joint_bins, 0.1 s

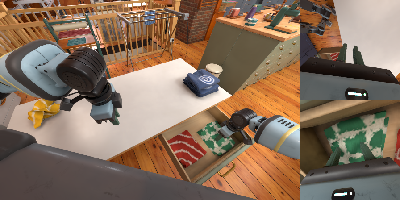R joints 86 49 -88 81 73 -69 -4, 507 -355 690, -4 -2 -100, -63 78 1, 60. L joints 112 51 -77 137 94 -95 17, 349 178 980, 3 -6 -100, 93 36 1, 20. Torso joints 414. Base. Head 12 50. Camera 185 16 1316, 63 13 -77, 21 -98 0

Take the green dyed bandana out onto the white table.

127 128 128 127 128 129 128 140 128 128 128 128 128 128 128 46 128 128 128 128 128 128
